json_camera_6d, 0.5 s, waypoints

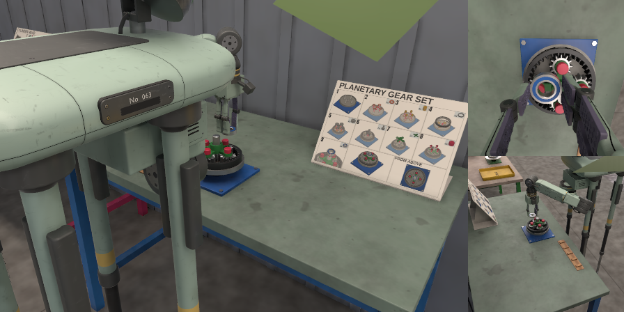R -15 -95 1187, 0 89 45, -60 36 -72, 44. Base. Camera 600, 1 -90 -44
{"arm": {"position": [-0.015, -0.095, 1.187], "rotation": [0.800, 0.269, -0.536, -0.600, 0.357, -0.716], "gripper": 0.044}, "base": [0.000, 0.000, 0.000]}

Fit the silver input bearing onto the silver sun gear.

{"arm": {"position": [-0.054, -0.089, 1.182], "rotation": [0.799, 0.271, -0.536, -0.601, 0.349, -0.719], "gripper": 0.032}, "base": [0.000, 0.000, 0.000]}
